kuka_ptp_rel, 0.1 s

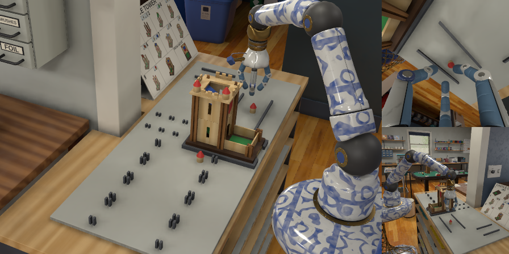R joints 44 36 -2 80 1 63 31, 435 -380 125, -1 -1 -100, 23 -97 0, 36, tips 0 -25 146, 23 13 147, -22 13 147. Torso joints 529. Base. Camera 72 1104 991, 30 -77 -57, -92 -39 4

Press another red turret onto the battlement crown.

PTP_REL {A1 0.77, A2 1.92, A3 0.28, A4 -0.46, A5 0.02, A6 -1.45, A7 -2.14}
GRIP(36.0)
